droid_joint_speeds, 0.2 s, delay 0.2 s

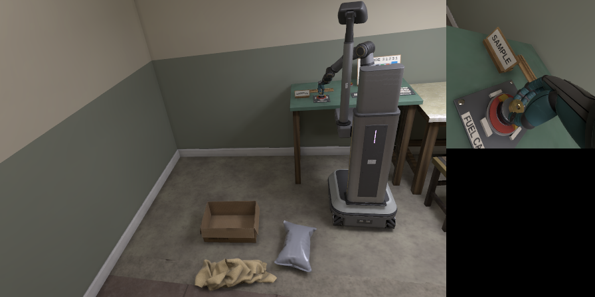R joints -36 6 8 127 -47 19 64, 373 269 52, -1 0 -100, 93 37 -1, 21, tips 12 23 104, 20 56 105, 5 57 105. Torso joints 448. Base. Camera -1815 417 948, 81 27 -52, 22 -96 -16

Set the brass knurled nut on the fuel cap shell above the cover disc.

[-0.49, 0.61, -0.18, -0.83, 0.54, 1.53, 1.44, 0.93, 0.000, 0.000, 0.000, 0.000, 0.000, 0.000, 0.000, 0.000, 0.000, 0.000, 0.000, 0.000, 0.00]
